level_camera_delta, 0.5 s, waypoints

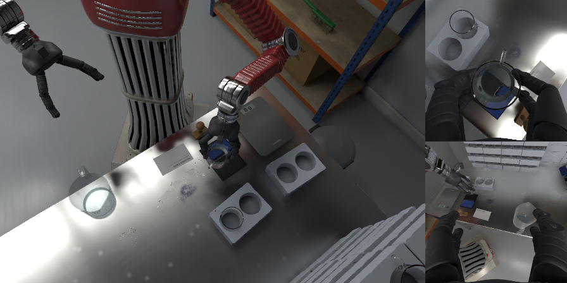R -317 728 491, 60 66 -45, -63 5 -77, 126, tips 18 -74 147, 18 74 147, -18 74 147, -18 -74 147. L 68 961 429, -13 90 -41, -96 -1 28, 53, tips 19 34 146, 18 -35 146, -18 -35 146, -18 35 146. Camera 1098, 5 89 44, 100 -5 0

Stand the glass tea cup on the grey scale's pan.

R500500500500500500500 L643516617502472499485t500475493i500538487m500536487r500463488
